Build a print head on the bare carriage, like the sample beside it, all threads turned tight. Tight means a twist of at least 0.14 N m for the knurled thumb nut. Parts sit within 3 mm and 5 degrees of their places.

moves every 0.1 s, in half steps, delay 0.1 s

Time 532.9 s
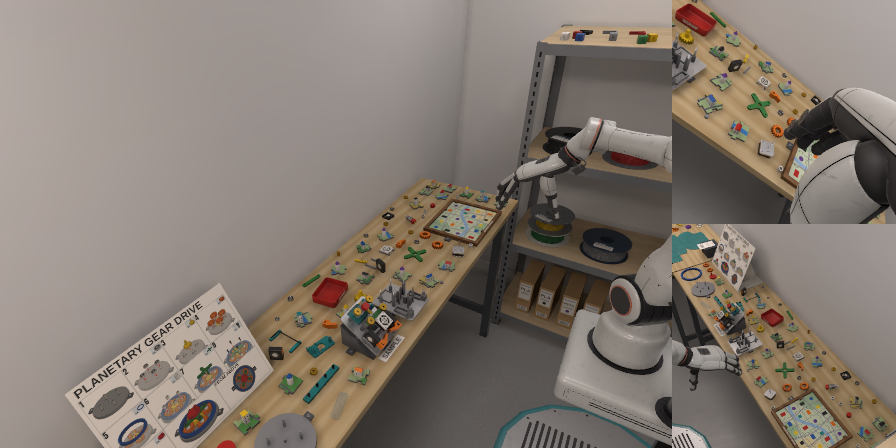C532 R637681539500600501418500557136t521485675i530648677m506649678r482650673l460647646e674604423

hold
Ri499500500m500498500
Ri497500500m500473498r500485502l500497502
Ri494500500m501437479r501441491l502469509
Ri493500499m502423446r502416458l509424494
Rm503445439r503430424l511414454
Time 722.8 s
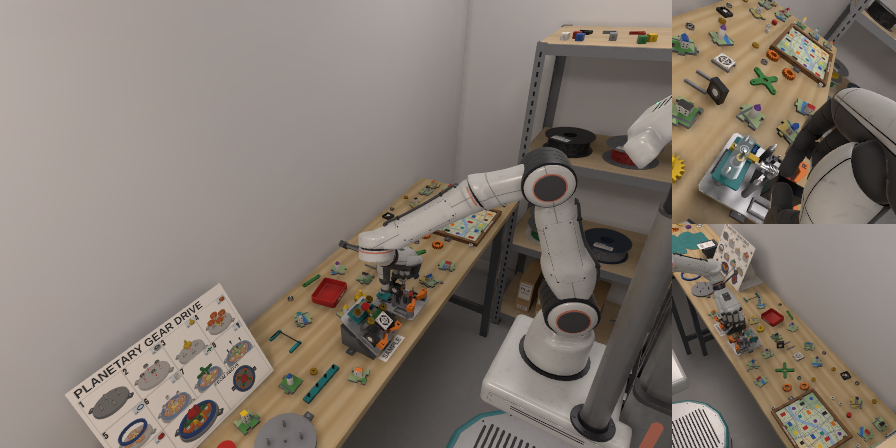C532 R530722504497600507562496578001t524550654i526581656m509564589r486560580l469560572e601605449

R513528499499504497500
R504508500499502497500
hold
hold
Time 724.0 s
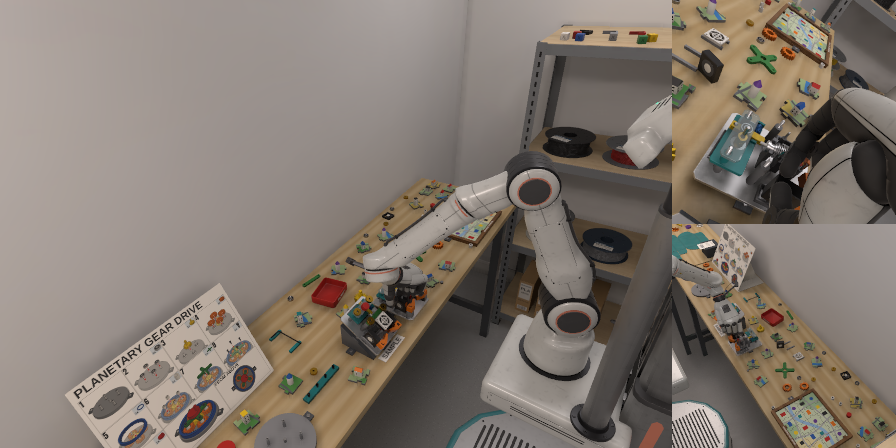C532 R531735504497600508564496577001t526550654i526581657m509564589r486561579l469560572e594608451

R502498501
hold
R504498501501498503500
R504498500507490505500
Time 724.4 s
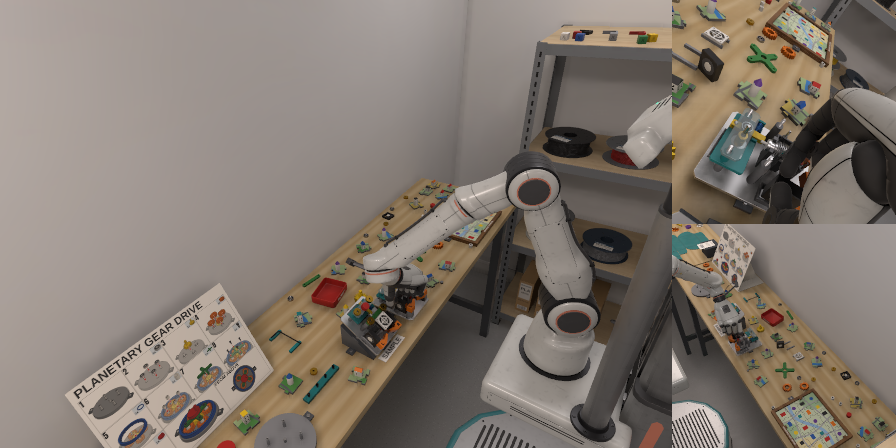C532 R531735504496600508564496577001t526550654i526581657m509564589r486561579l469560572e595607451

R503498499511482504500
R503498499507486503500
hold
hold
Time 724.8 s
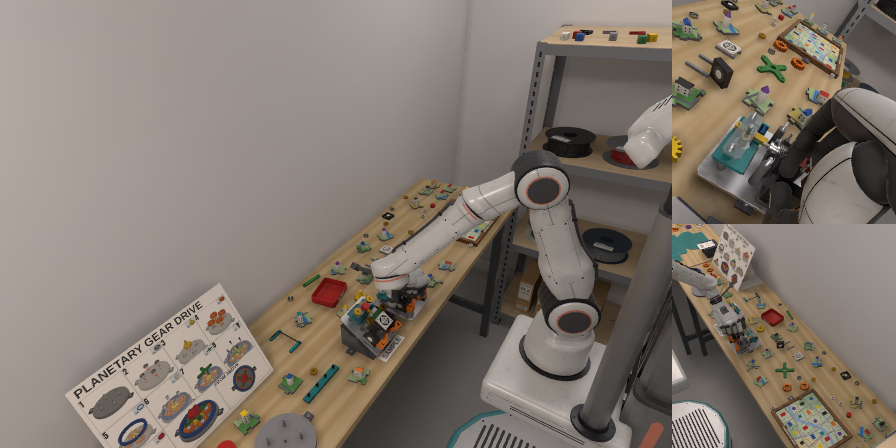C532 R531735504493599513557493582001t526550654i526581657m509564589r486561579l469560572e597606449

hold
hold
R502500501502500501500
hold
R503502499
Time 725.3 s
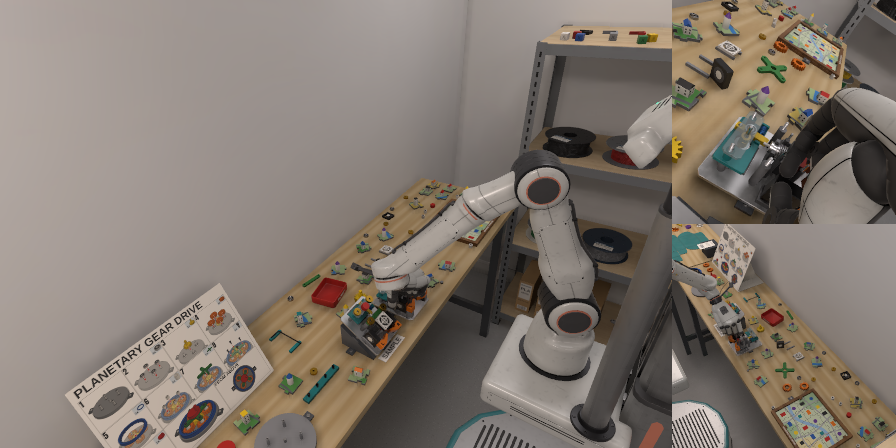C532 R531735504493599514557493582001t526550654i526581657m509564589r486561579l469560572e597606449

R503504499
R502504501
R502502501
R502504501
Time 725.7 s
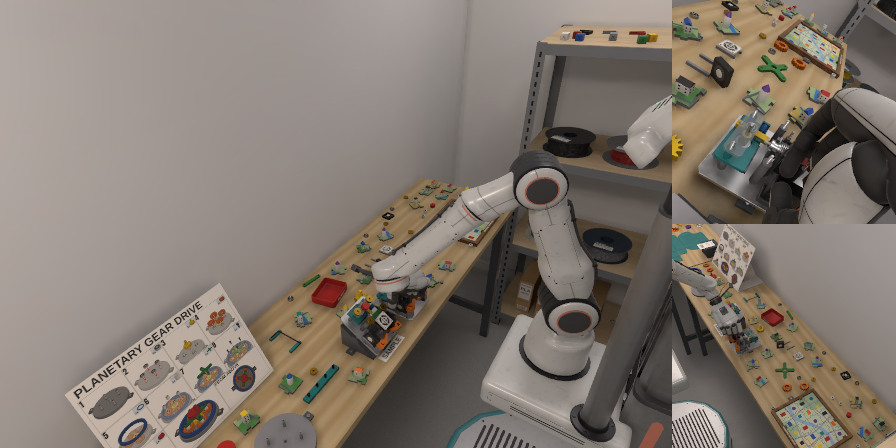C532 R531736504493599514557493582001t526551654i526581657m509564589r486561579l469560572e597606449

hold
hold
hold
Rt500503499i501497499
Rt499500500i500499500
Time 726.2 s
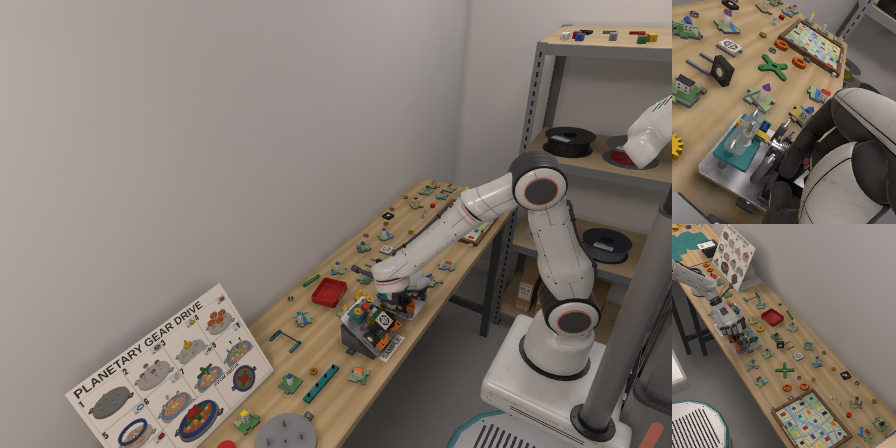C532 R531736504493599514557493582001t526551654i526581657m509564589r486561579l469560572e596607449

Rt500499500i500501500
Rt500498500i499502500
Rt501497500i500503500
Rt500499500i500503500m500499506r500498505l501497503
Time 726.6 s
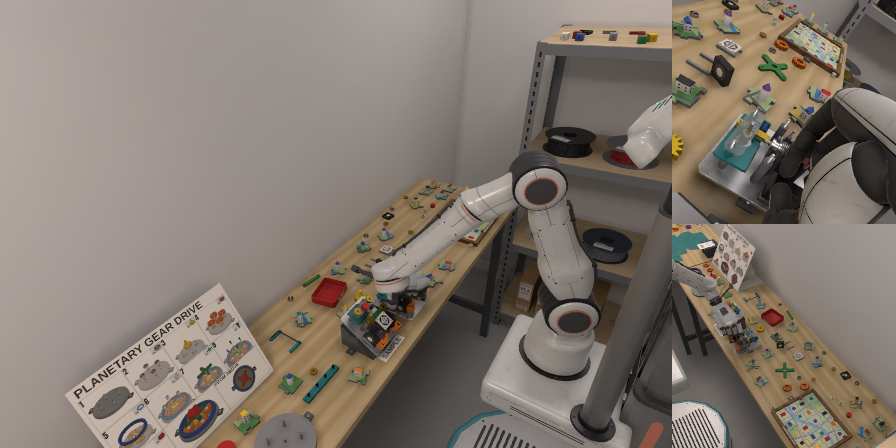C532 R531736504493599514557493582003t526549654i525583657m509564589r486561579l469560572e596607449

Rt499500500m500499508l500498504
Rm500499508r500496506l501497508
R502496501m500500509r500499507l500499505
R502490501m500500503
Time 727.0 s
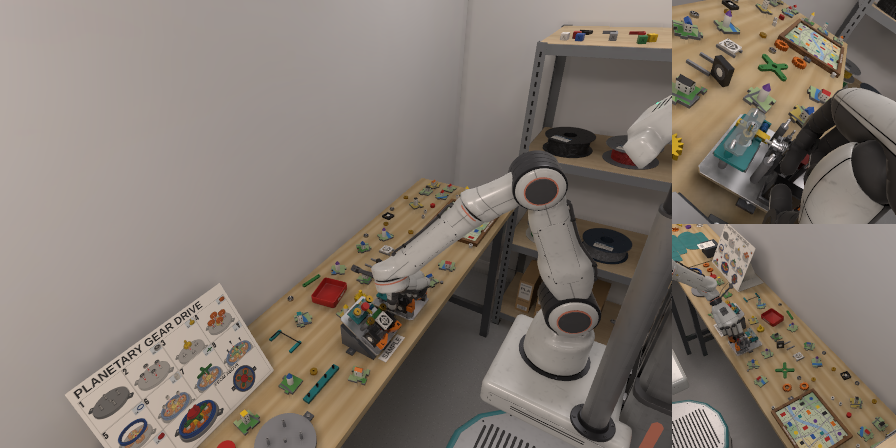C532 R531736504493599514557493582004t525548654i526585657m509562599r486557587l469556580e596607449

R502482501m500500503r500500506l501500502
R502476501m499500503r500500503l501500502
R502472501m499499505r500500503l501500502
R502472501m500500503r500500502l500500502
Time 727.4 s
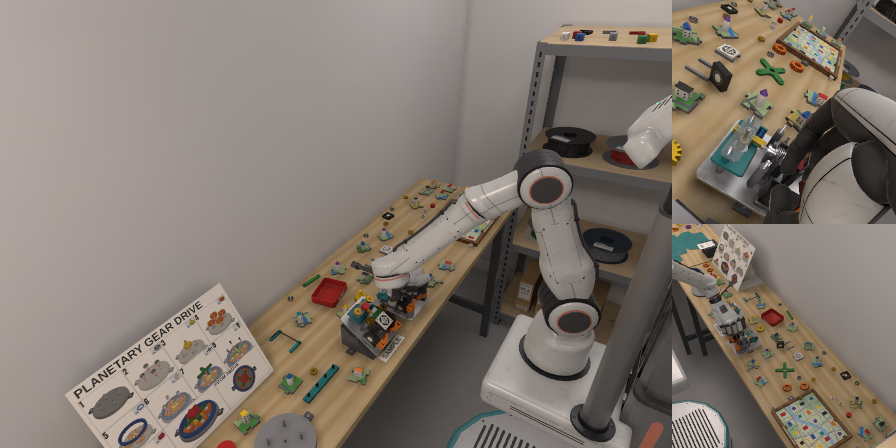C532 R531731504493599514557493582004t525549655i526585657m509562603r486557592l469556582e599605449

R503480499m500500502l500500502
hold
R500498500l501499501
Rl501499501
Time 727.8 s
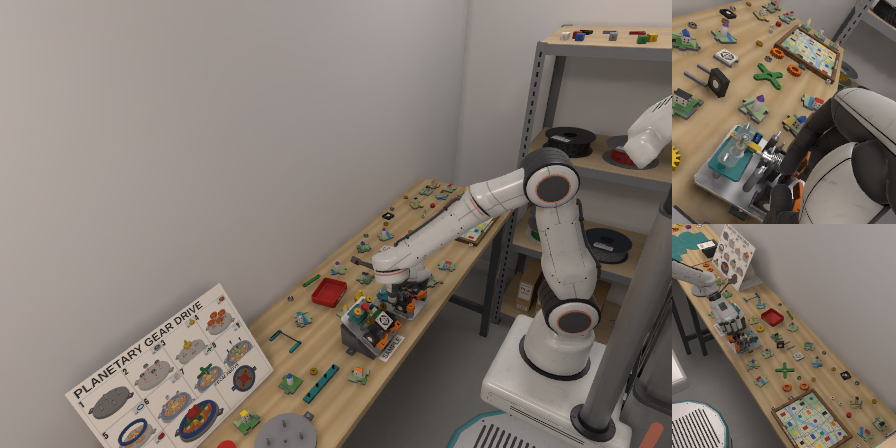C532 R531729504493599514557493582004t525549655i526585657m509562605r486557594l469556584e601605448

R502498501
R503486510500506500500t499496500i499503499
R503466527502520501500
R500464558502532501500t500497500
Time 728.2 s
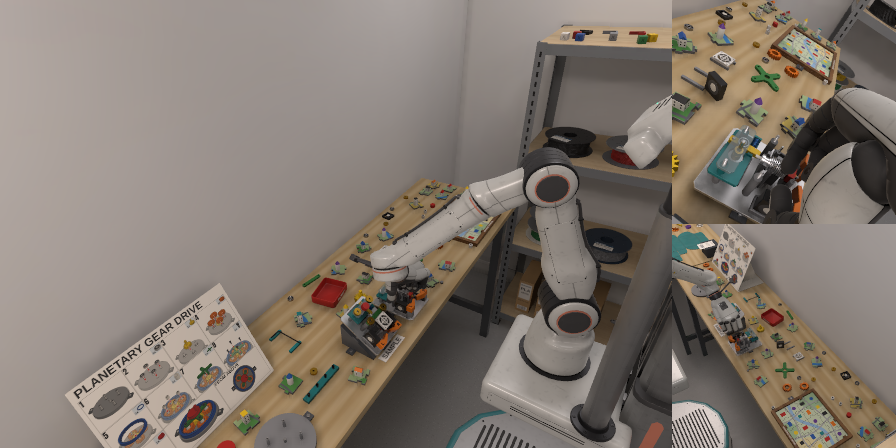C532 R532725506493599515562492578007t524546655i525587656m509562605r486557594l470555585e601605449

R497478595502538501500i500501500
R494496619504536501500
R490510624504532501500
R487520621504530501500
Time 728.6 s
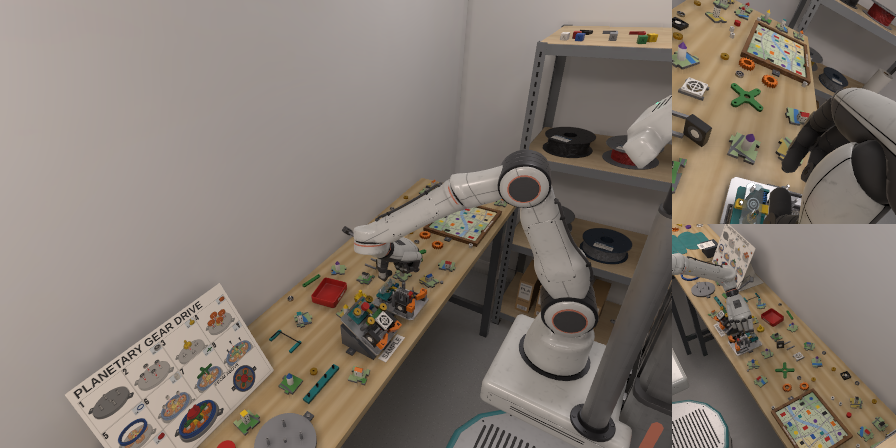C532 R530723530497598517581492558009t524545654i525588656m509562605r486557594l470555585e589611460

R486528617504526501500
R487528602506522502500
R489524581506520500500
R493518553504514500500
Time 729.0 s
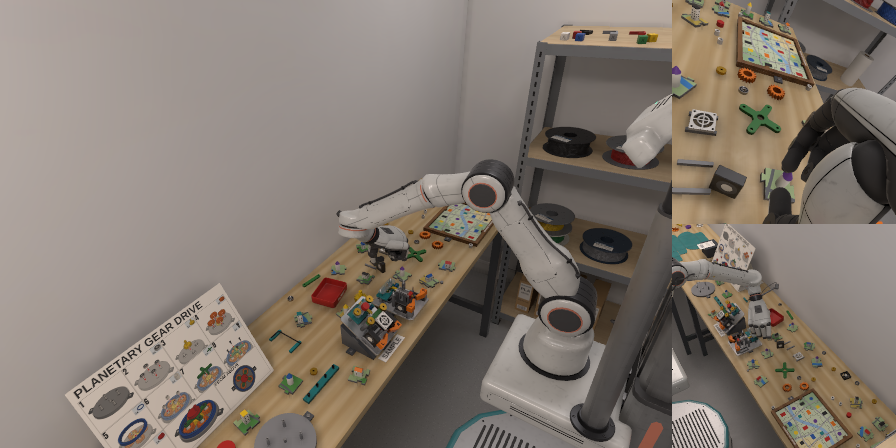C532 R527729552500598519590491542009t525545654i525588656m509562605r486557594l470555585e577623474

R498510523
hold
hold
hold
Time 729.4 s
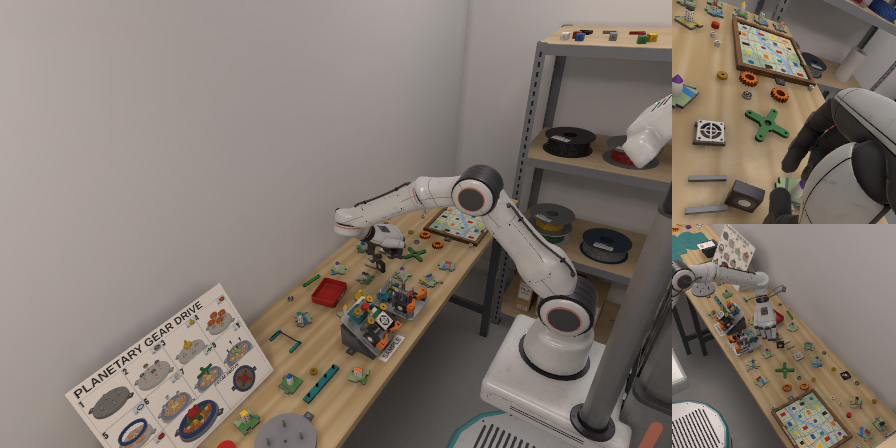C532 R526731555501598520591491540009t525545654i525588656m509562605r486557594l470555585e575625475

hold
R496510509
R491524518
R492536522
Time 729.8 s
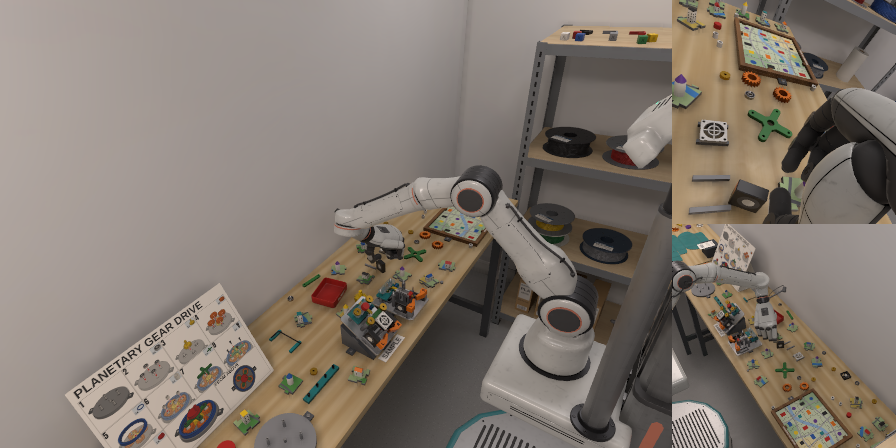C532 R525733557501598520591491540009t525545654i525588656m509562605r486557594l470555585e574627477

R493538519501498503500
R498530512
R501520503
R503510499500500500500
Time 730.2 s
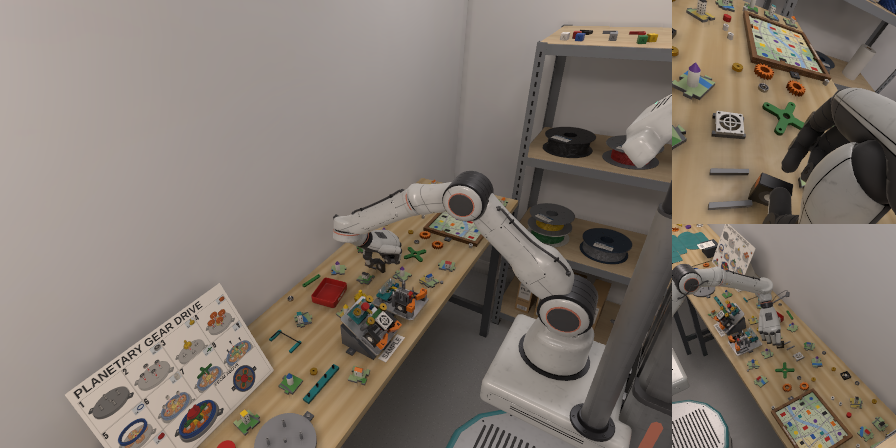C532 R524740560500598520591492541009t525545654i525588656m509562605r486557594l470555585e571631480

hold
hold
hold
Rt500506500i500496500
hold
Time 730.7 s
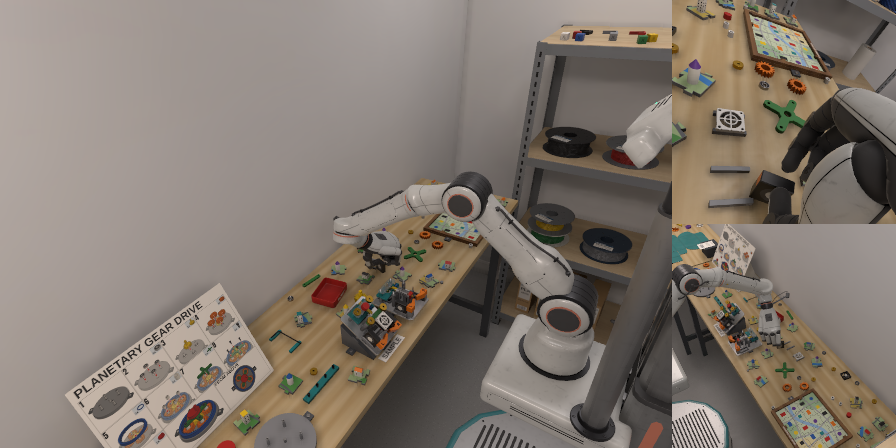C532 R524741560500598520591491541007t525546654i525587656m509562605r486557594l470555585e571631480

Ri500496500
Rt500503500i501495500
hold
Rt500502500i501495500
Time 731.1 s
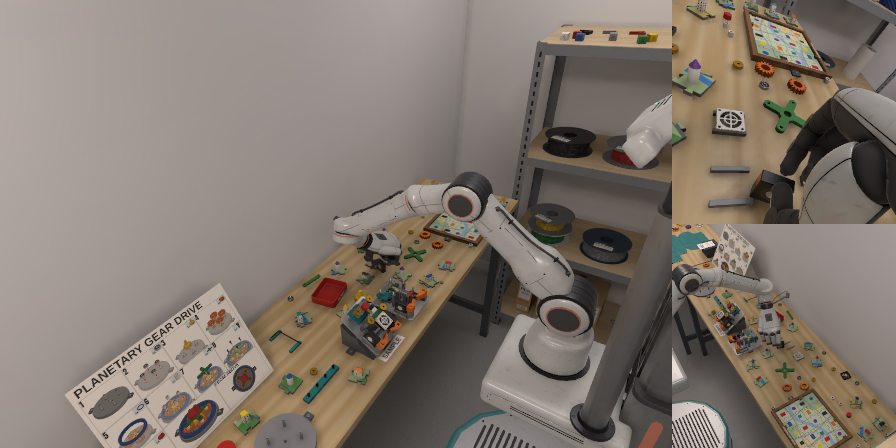C532 R524741560500598520591491541000t525551655i526582657m509562605r486557594l470555585e571631480

Rt500499500i500499500
Rt500501498i500498498m500500499r500500498l500500499
Rt500504497i500496497m500500495r500500496l501500496
Rt501505497i501495497r500500496
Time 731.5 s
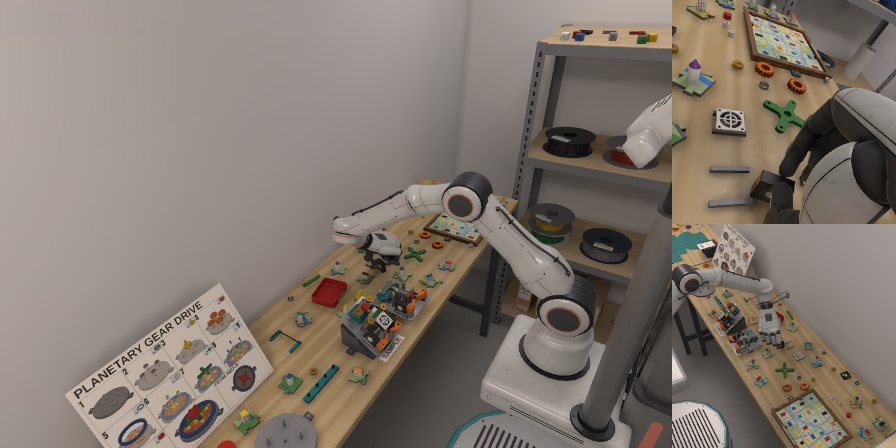C532 R524741560500598520591491541000t524551654i526581656m509562603r486557592l470555583e571631480

Rm500500495r500500496l501501496
Rt501506498m500500496r500500496l501501496
R502496501m500500496r500500496
R502490501m500500496r500501496l500501497
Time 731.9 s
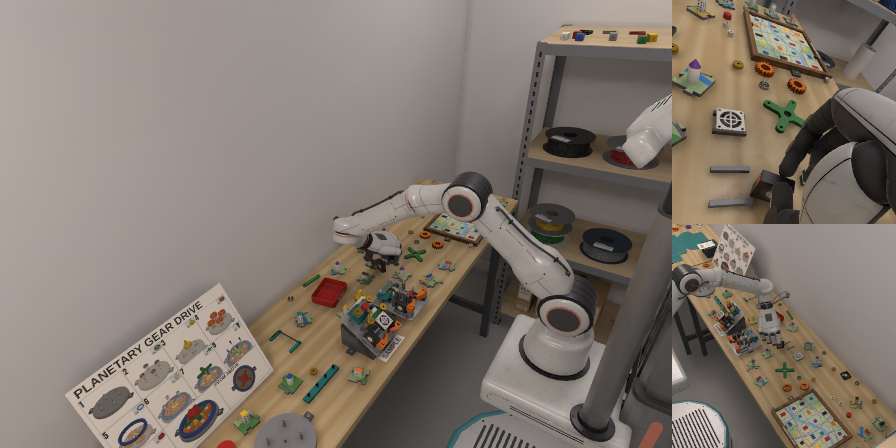C532 R524741560500598520591491541000t525551654i526581656m509562597r486557587l470556578e571631480

R501480498m500500496r500501496l500501497
R501474498m500500496r499501496l500501497
R503472499m500500496r499501496l500501497
R502472501
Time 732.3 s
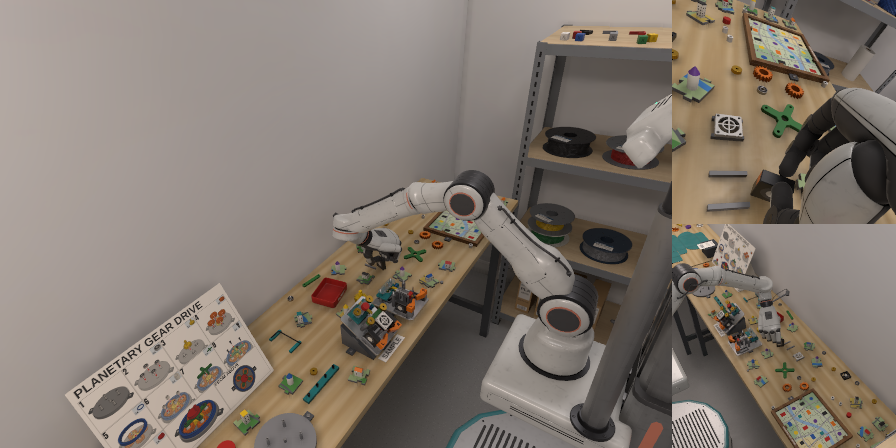C532 R524736560500598520591491541000t525551655i526581656m509562592r486558582l470558574e572629479

R502478501m500501497r500502498l500501498
hold
hold
Rm500501499r499502499l500501500
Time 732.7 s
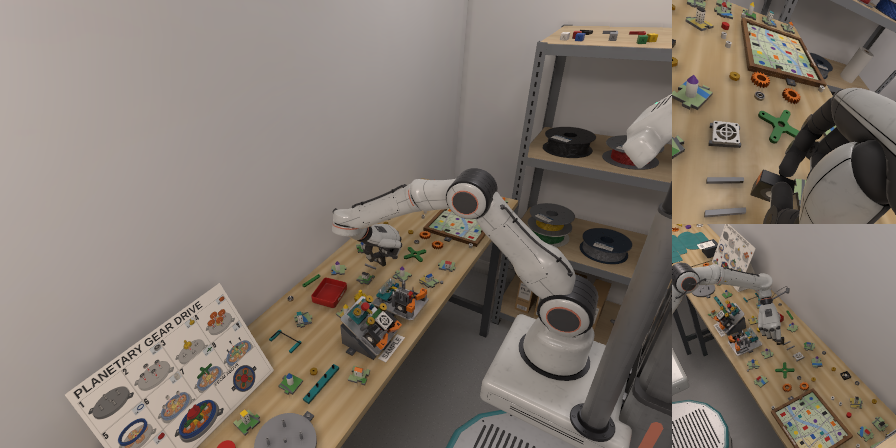C532 R524734560500598520591491541000t525551655i526581656m509563589r486560580l469559572e573628478

hold
R504484500500492500500
R510464497500476500500
R519444494500462500500
R531434490499450502500
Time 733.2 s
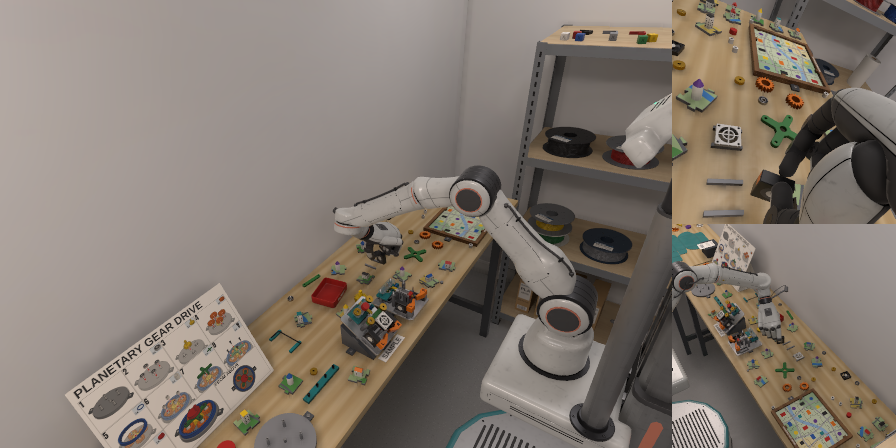C532 R525729560498598520585491552000t525551655i526581656m509564589r485561580l469560572e580621474

R539432487499440502500
R542438484500438500500
R543448482500438500500
R542456479499436502500
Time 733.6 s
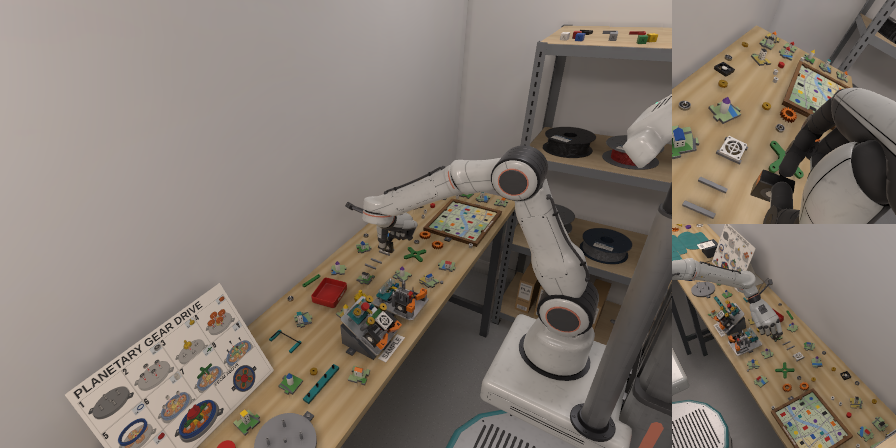C532 R532715557489598517554492584000t525551655i526581656m509564589r485561580l469560572e603606461

R540464479499436502500
R537470475499438502500
R530480477499444502500
R522488482499456502500
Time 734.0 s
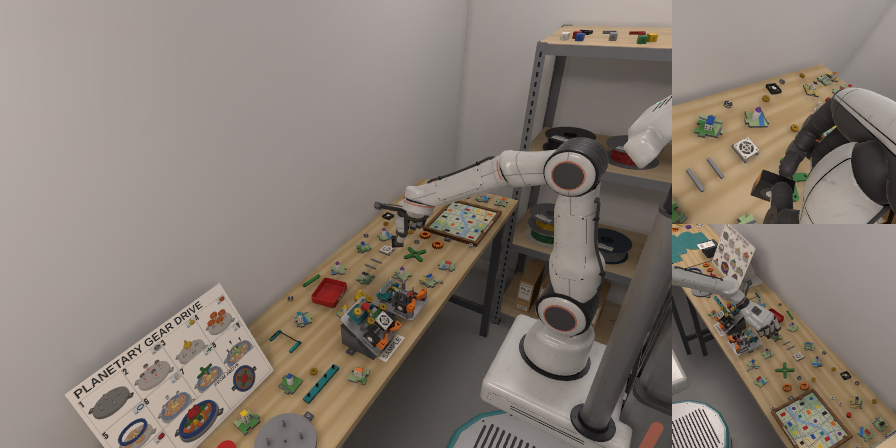C532 R540708552482598509508492599000t525551655i526581656m509564589r485561580l469560572e622601448

R516494487499464502500
R512494485499466502500
R511496487499470502500
R511498489500476500500
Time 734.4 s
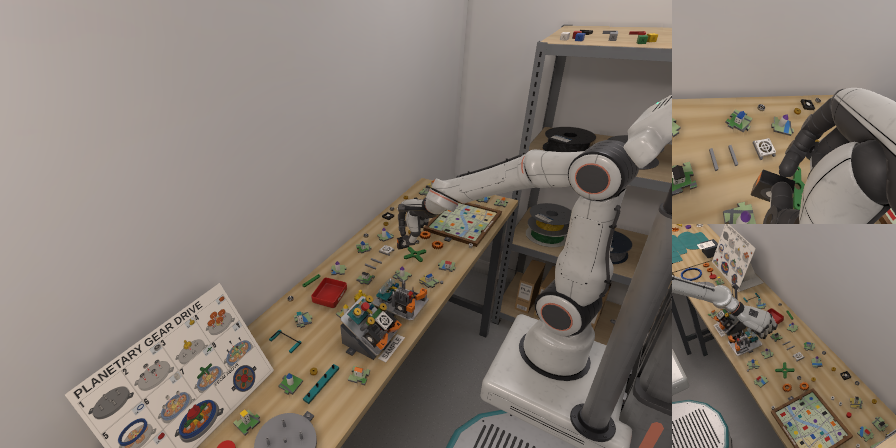C532 R543707548480598504480492598000t525551655i526581656m509564589r485561580l469560572e627601443

R508500490500478500500
R506500489497478501500
R506500489497478501500
R506500489499480502500
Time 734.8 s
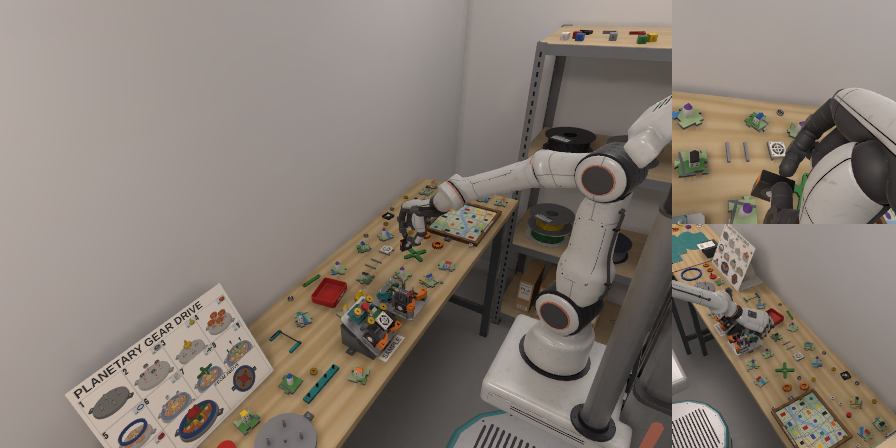C532 R545707546479598500463492593000t525551655i526581656m509564589r485561580l469560572e628601441

R506502489499480502500
R505502487500476500500
R505502487500474500500
R505504487497472501500
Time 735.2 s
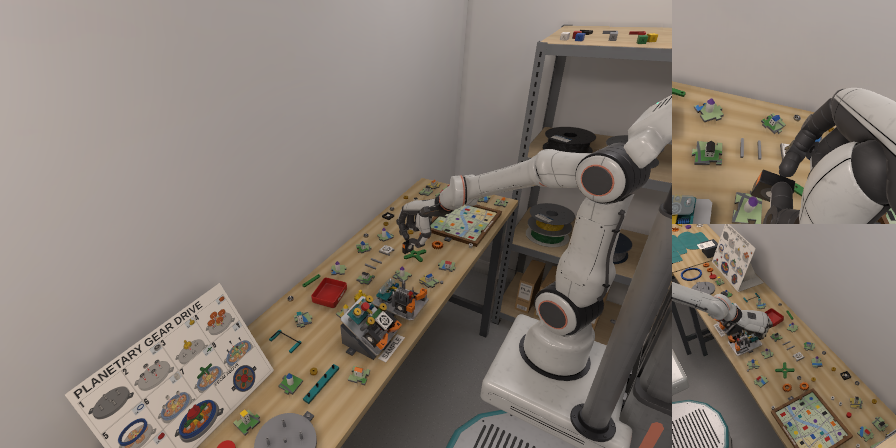C532 R546707543480598497448492585000t525551655i526581656m509564589r485561580l469560572e628601441

R506506485497468501500
R507506481499462502500
R506508479499456502500
R507512477499450502500
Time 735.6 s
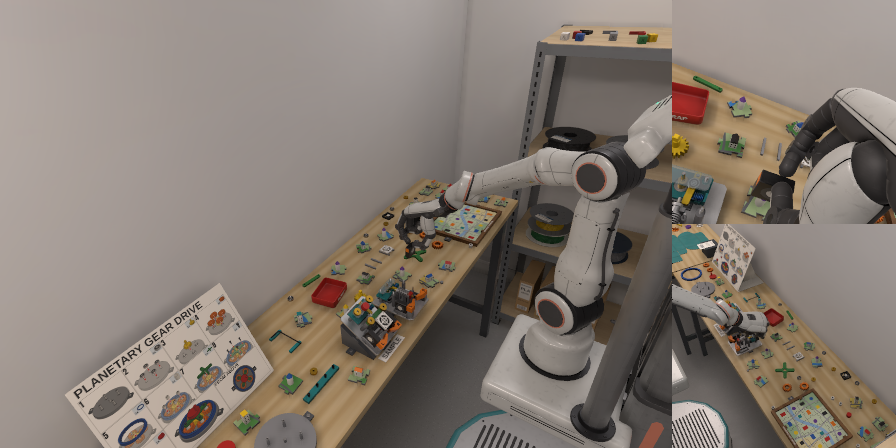C532 R548709539481598492428492569000t525551655i526581656m509564589r485561580l469560572e626601444

R506518472497442501500
R505520470497438501500
R502524471497436501500
R500524470498434499500
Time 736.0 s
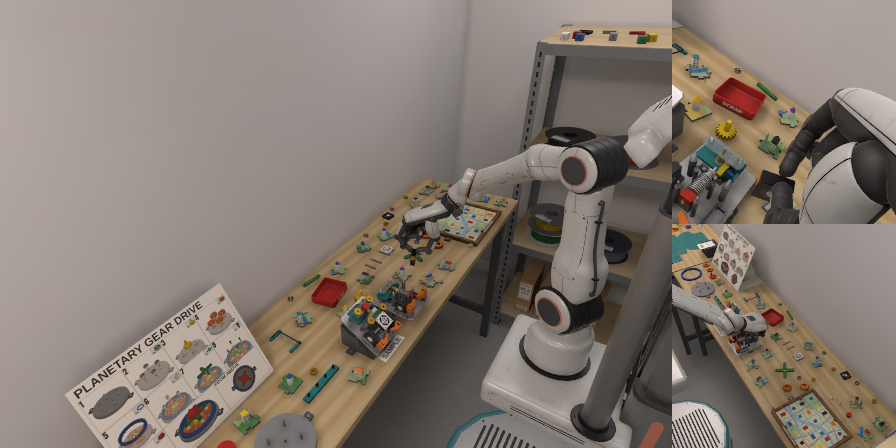C532 R549713533486598485405491531000t525551655i526581656m509564589r485561580l469560572e622602456

R498526471496436499500
R495526473496434499500
R495526474496436499500
R492526476496436499500
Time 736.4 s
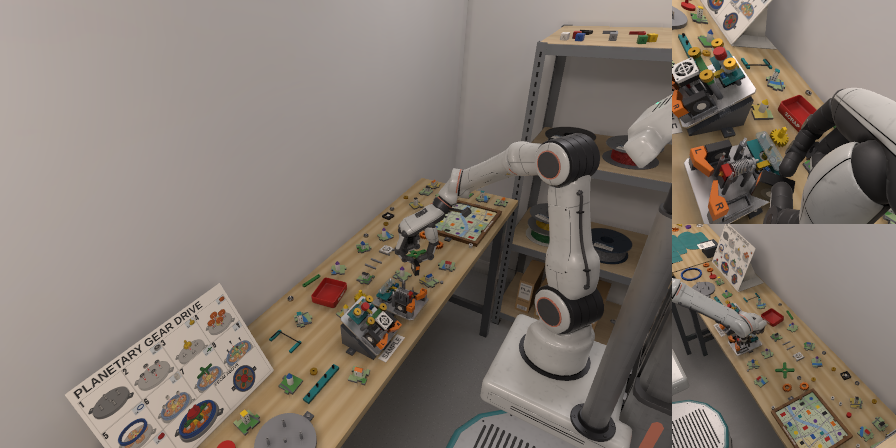C532 R548718527495598480402492483000t525551655i526581656m509564589r485561580l469560572e615606471

R491526478496434499500
R491526479497436497500
R491524484497442497500
R495520490499456497500
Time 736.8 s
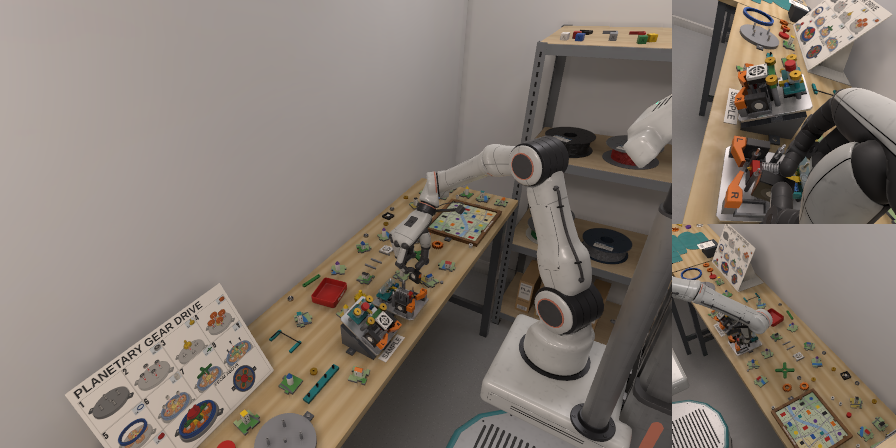C532 R546724522506598480421492439000t525551655i526581656m509564589r485561580l469560572e606613482

R500510494498478499500
R501502496498494499500
hold
hold
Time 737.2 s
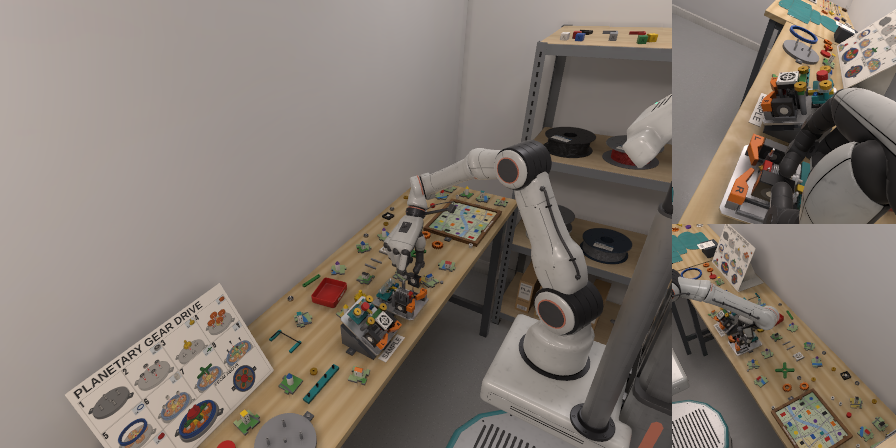C532 R546726521509598480431492428000t525551655i526581656m509564589r485561580l469560572e603615484

hold
hold
R503498497
hold
hold
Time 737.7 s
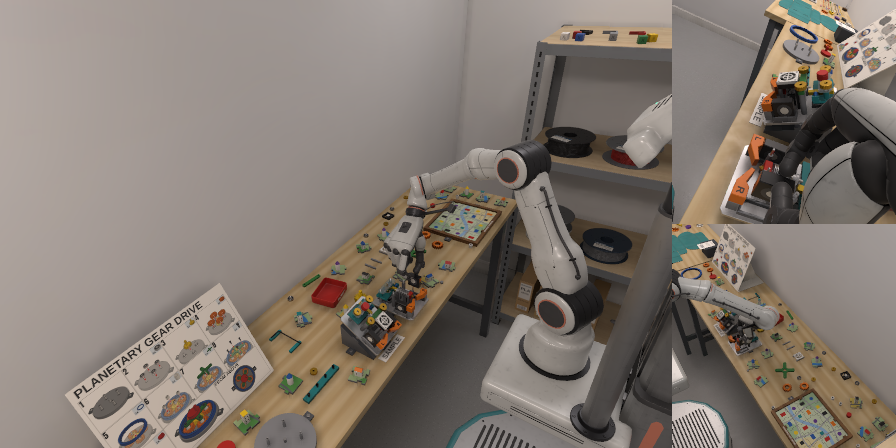C532 R546726521510598480431492428000t525551655i526581656m509564589r485561580l469560572e603615484

hold
R503508499501498498500
R504518500
R504528501502498501500
R502532501
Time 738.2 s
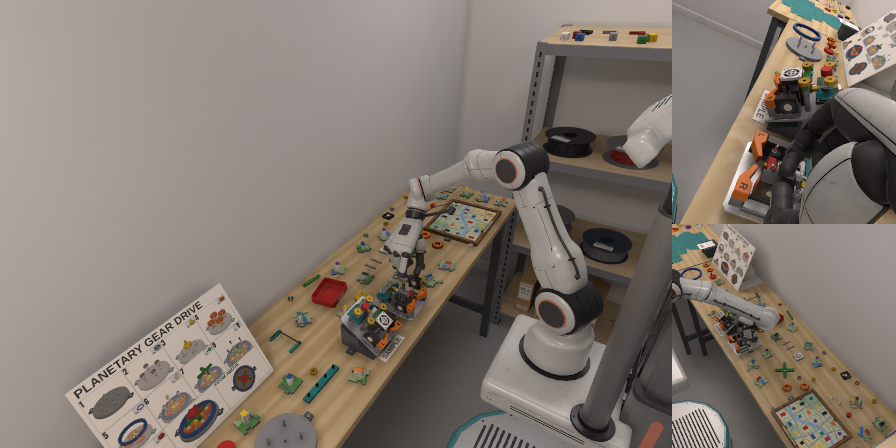C532 R546730522510598481432493427000t525551655i526581656m509564589r485561580l469560572e602616486

R503530499
R501526498
R503514499
hold
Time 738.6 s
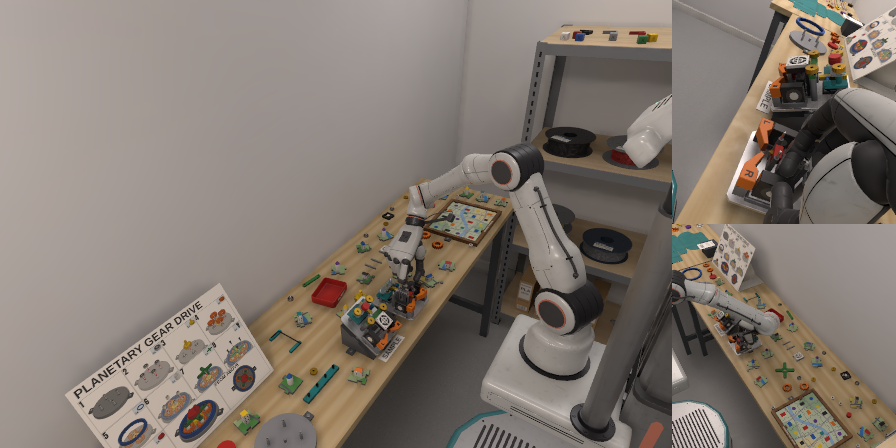C532 R546735522510598481432493427000t525551655i526581656m509564589r485561580l469560572e601618488

hold
R501498498
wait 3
R501498498501498498500
R501500498
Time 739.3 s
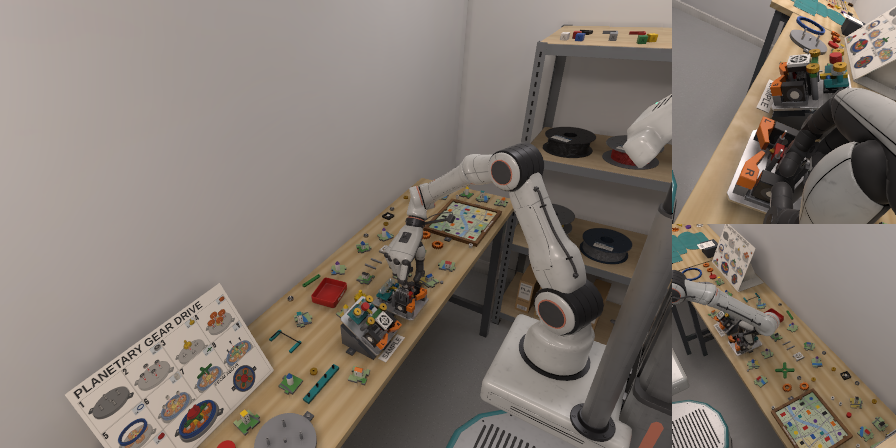C532 R546735522510598481432493427000t525551655i526581656m509564589r485561580l469560572e601618488

R501502498
R503502499
R503502499
R503504499
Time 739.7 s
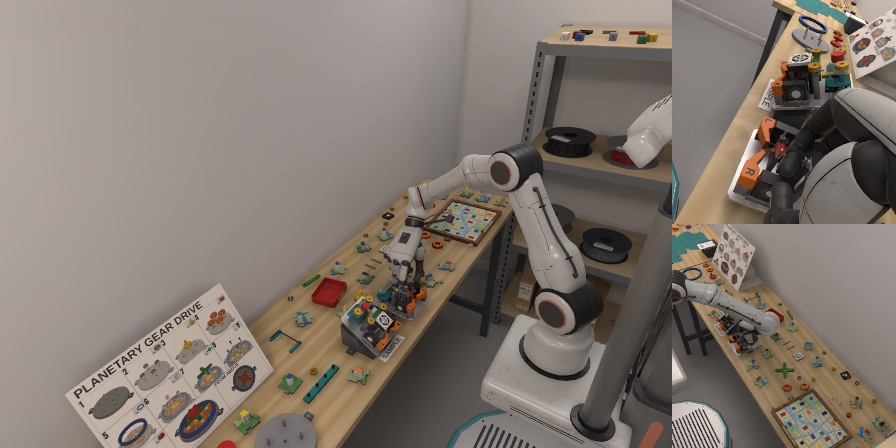C532 R546736522511598482432494427000t525551655i526581656m509564589r485561580l469560572e600618488

R501504498
R501502498
R503500499
hold
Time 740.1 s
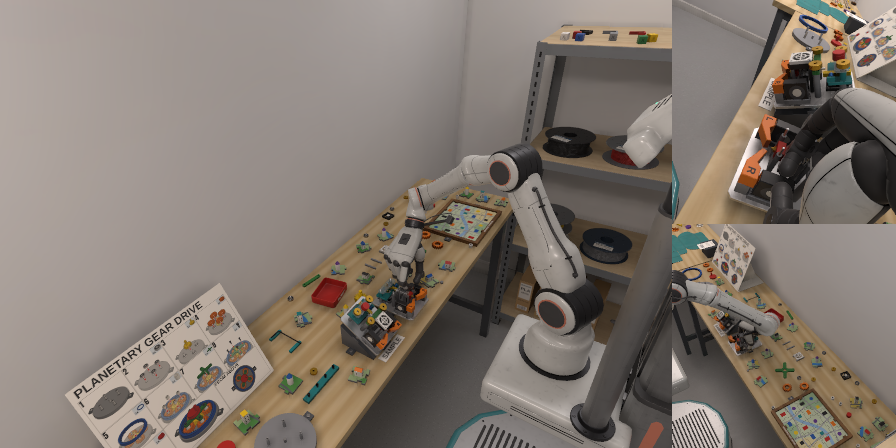C532 R546737522511598481432494427000t525551655i526581656m509564589r485561580l469560572e600618489

hold
Rt501505498i500496499
Rt500502499i500499499
Rt500499500i500501500
